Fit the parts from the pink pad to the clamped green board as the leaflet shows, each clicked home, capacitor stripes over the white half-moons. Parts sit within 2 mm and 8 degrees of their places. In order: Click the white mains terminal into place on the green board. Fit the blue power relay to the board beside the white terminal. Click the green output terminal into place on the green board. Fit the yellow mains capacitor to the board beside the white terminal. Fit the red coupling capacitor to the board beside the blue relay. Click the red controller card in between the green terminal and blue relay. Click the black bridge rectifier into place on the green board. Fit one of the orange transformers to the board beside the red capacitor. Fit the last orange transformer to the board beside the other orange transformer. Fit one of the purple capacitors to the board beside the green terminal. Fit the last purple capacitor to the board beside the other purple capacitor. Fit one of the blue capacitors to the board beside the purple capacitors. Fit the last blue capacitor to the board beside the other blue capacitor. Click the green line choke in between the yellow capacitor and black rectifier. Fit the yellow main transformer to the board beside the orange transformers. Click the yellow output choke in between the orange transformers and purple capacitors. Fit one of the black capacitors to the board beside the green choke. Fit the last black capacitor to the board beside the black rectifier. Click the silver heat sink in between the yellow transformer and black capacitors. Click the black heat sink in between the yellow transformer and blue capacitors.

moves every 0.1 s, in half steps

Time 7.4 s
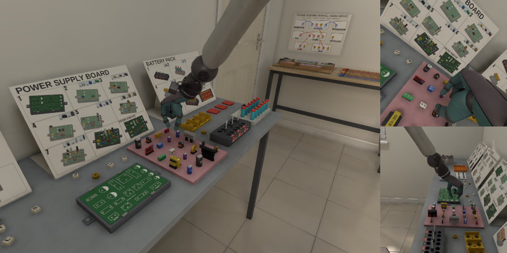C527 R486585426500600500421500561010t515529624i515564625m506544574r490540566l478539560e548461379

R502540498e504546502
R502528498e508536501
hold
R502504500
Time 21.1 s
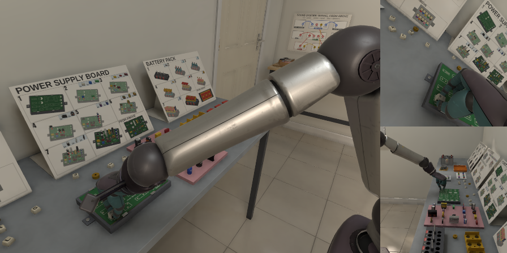C527 R456605350493600506424491565000t515537624i516557626m507545562r490543556l478541551e559512335

hold
hold
R504524504
R504526504
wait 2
R502512504
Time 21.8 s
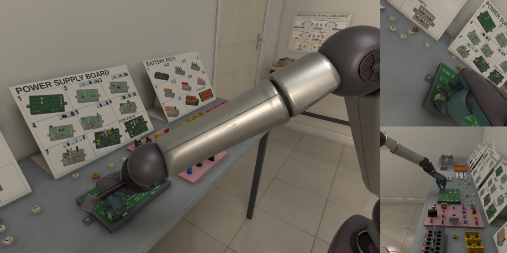C527 R456605350493600506424491564000t514537624i516558626m507545562r490543556l478541551e559512335

R500500502t503520492i504478491
R500498502t501507498i501492498
Rt500499500i500501500
Rt500497500i499503500
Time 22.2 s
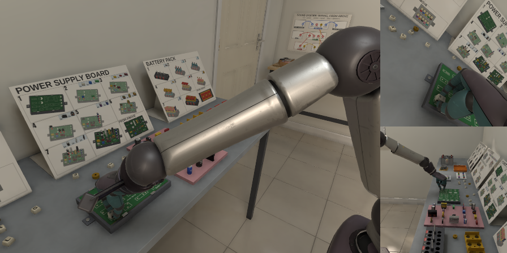C527 R456605351494600506424491564002t514535624i516559626m507545562r490543556l478541551e559512336

R504498500t500496500i499505500
hold
hold
Rt500498500m500500501
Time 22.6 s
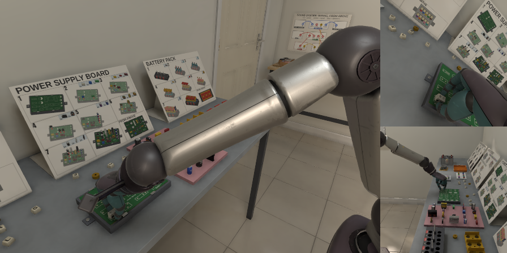C527 R456605351494600507424491564007t514532624i515563626m507545562r490543556l478541551e559512335

R502496500m500500502r500500503l500499504
R500484502t501499500m500499507r500499504l500499503
R500470504500502500500t501504500i501493499m500498511r500497509l501498507
R500472504
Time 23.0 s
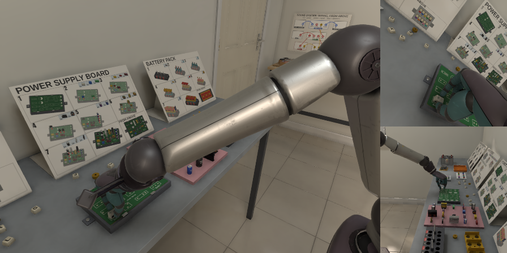C527 R456603351494600507424491565003t515533624i516560626m507543572r490540563l479539557e560512336

R502480502i501493500r500499505
Rt500503500i500496500
Rt500503500i501495500
Ri501495500
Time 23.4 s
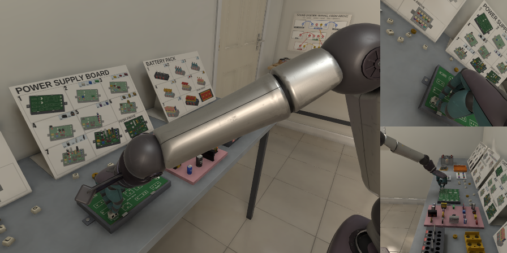C527 R456601351494600507425491565000t515537624i516554626m507543574r490540566l479539559e561511336

Rt500503501
Rt500503500
R502500500t500505500
R502504500t500504498i500495498
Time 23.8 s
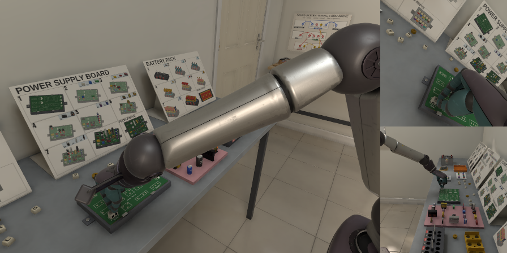C527 R455601351494600507425491565000t515540625i517552626m507543574r490540566l479539559e561511336

R502510500t501513496i502486495m500500498r500500498l500500499
R504514500t500505498i501493498m500500497r500500497l501500497
R504514502t501504499i501495499m500500497r500500497
R504518502t501508497i501491497m500500497r500500497l500500497
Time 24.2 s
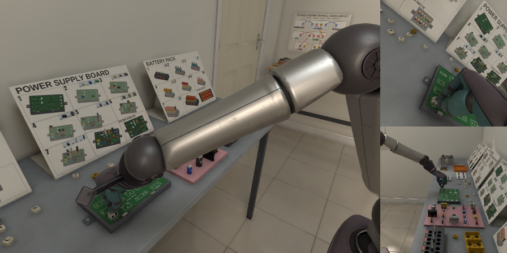C527 R456602351494600507425491565000t514540624i517551625m507543571r490540563l479539556e560511335

R504520502t503519493i504481492m500500497l500501498
Rt504528487i506472485m500500497r500500497l500501498
R504518502t504525489i505475488m500500497l501501498
Rt504524490i505476488m500500497r500501497l500501498
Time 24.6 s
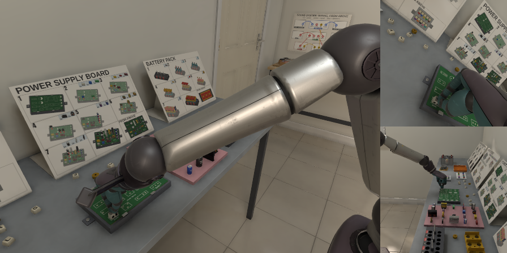C527 R456602350493600507425491565000t513541624i517549625m507543567r490540560l479540554e560512335

Rt503518493i503481491
Rt503512496i503487495m500501499r500501499
Rt502507498i501492497m500501501r500501501l500500501
R504514504t502507498i499491497m500500502r500500502l500499502
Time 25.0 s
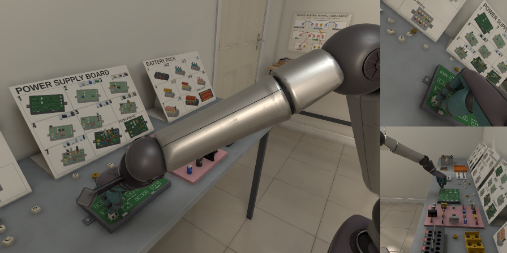C527 R456602350493600506425491565000t514542624i520550625m507544566r490541559l478541553e560511335

R502506504t502508497i498490496m500500502
R504494506t502504500i499497499m500500502r500500502
R507482514t502499500i499500500m500500503r500500502l501500502
R510470527t502491501i498509501m500500505r500500503l501499504
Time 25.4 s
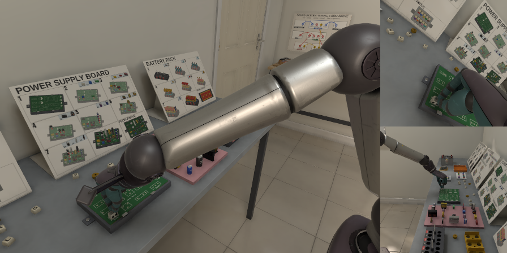C527 R456601352494600506425491565000t514540624i518551626m507544570r490541562l479540556e561511336

R516468559500498500500t502487500i498516501m500500505r499501503l500499504
R522472593498498498500t501488500i498515500r500500502
R528484621r500500502
R531490634496498498500
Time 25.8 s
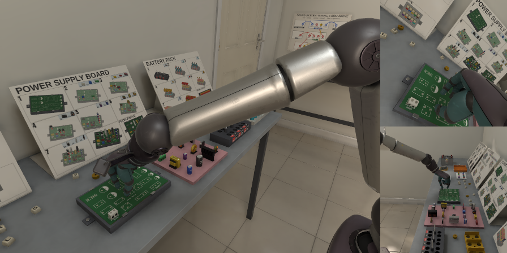C527 R459598366495600506424493565013t515527624i516566626m507544574r490541565l478539559e564510341

R533494640498496498500i499501499r500499501
R533494640498496498500r500499501e521506573
R533496640498496498500
R533498642496498498500
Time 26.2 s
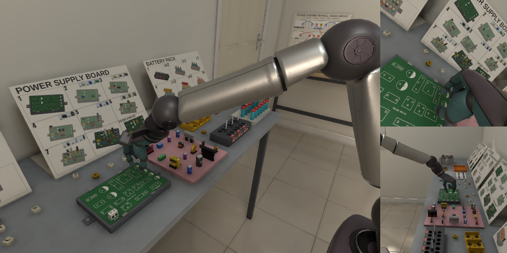C527 R464597388497600504423495563014t515527624i515566625m507544574r490540566l478539559e568510351

R533498642496498498500
R533498644496498498500
R533500644498498498500
R533502642498498498500
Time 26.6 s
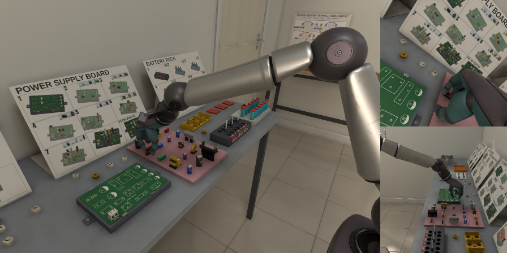C527 R468597410498600502422497562014t515527624i515566625m507544574r490540566l478539559e570514364

R533506640498498498500
R532510632498498498500
R527518611498498498500
R519522579
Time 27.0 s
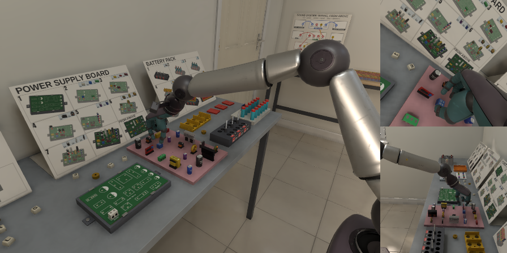C527 R473599430500600500421499561014t515527624i515566625m507544574r490540566l478539559e572520376

R513518545
R507510522
hold
hold
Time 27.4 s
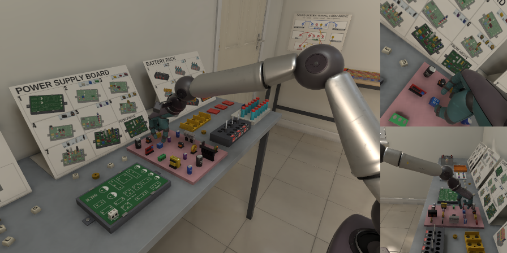C527 R473601434500600500421499561014t515527624i515566625m507544574r490540566l478539559e572523379

hold
R502512500
R502524500
R502534500
R502532498e495514510
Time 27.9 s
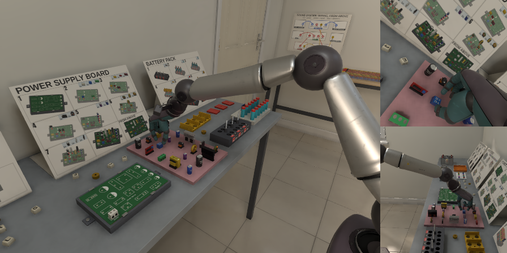C527 R474604434500600500421500561014t515527624i515566625m507544574r490540566l478539559e572524380

R502524498
hold
hold
Rt500505500i500496500
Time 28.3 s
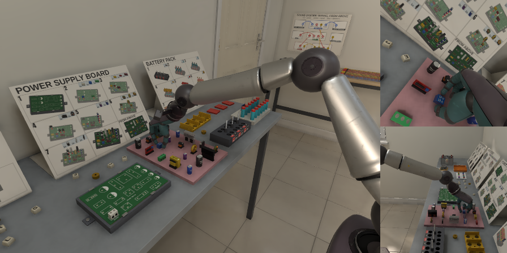C527 R474607434500600500421500561014t515527624i515566625m507544574r490540566l478539559e571525381

hold
Rt500505500i501496500
Rt500504500i501496500
Rt500499500i501496500
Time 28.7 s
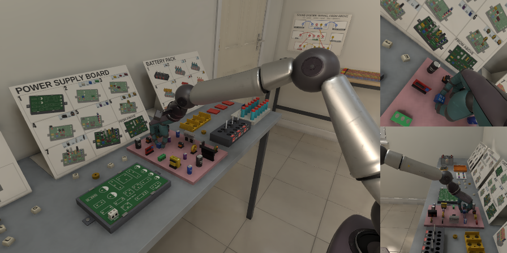C527 R474607434500600500421500561006t515532625i516562625m507544574r490540566l478539559e572525381

Rt500499500i500496500
R500498500t500502500i499500500
Rt500508498i500497499r500500499
Rt501513496i501492497m500500497r500500497l501501498
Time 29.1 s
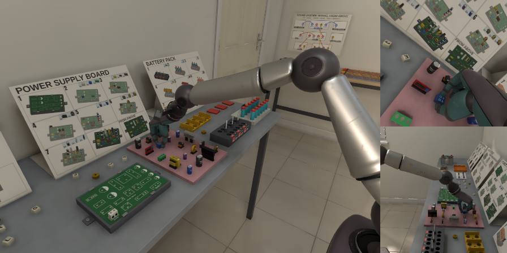C527 R474607434500600500421500561005t515532625i516560625m507544574r490540566l478539559e571525381

Rt501514496i502489496
R502496500i502489496m500500497r500500497l501501497
R502478500i502489496m500500497r500500497
R502460494m500500497r500500497l500500498
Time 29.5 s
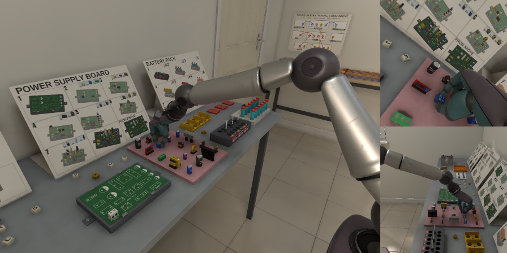C527 R474607434500600500421500561003t515533624i516559625m507544570r490540562l479540556e572525381

R496448468500502500500m500500497r500500497l500500498
R492448436m500500497r500500497l500500498
R484460403
R482474381m500500497r500501498l500501498
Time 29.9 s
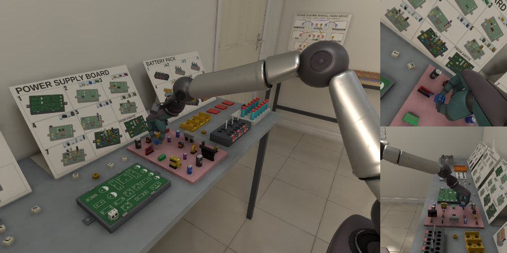C527 R472599427500600500421499562003t515533624i516559625m507544566r490540559l479540554e572520375

R480488369500502500500
R479494363m500500497l500501498
R479498361m500501498r499501499
R481498363500502502500
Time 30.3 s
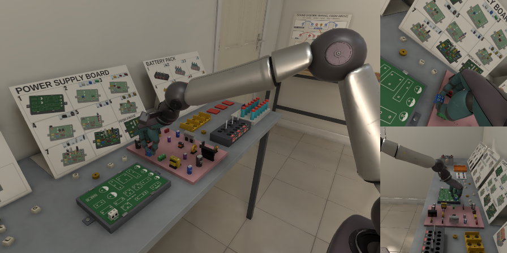C527 R468598405500600501422499562004t515533624i516559625m507545563r490541557l478541551e570514363

R481498363e488476433
R479498363r500501499e488480437
R479498363502502500500e486486439
R479500363e484490441
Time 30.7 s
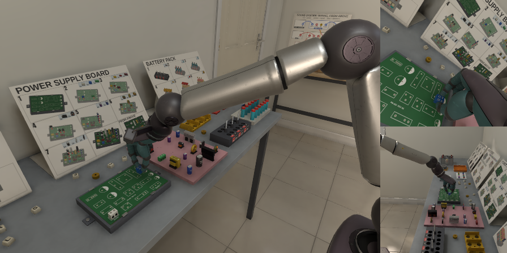C527 R465598384499600501423499563004t515533624i516559625m507545563r490542556l478541551e569510352

R481504365
R482510373500502502500
R486520401
R492530430
